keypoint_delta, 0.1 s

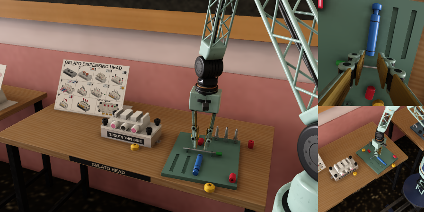R 195 668 1153, -1 100 0, -96 -1 27, 30. Base. Camera 765, 1 40 92, 100 -2 0

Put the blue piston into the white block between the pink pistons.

R498507499498500501507500499 B500500500
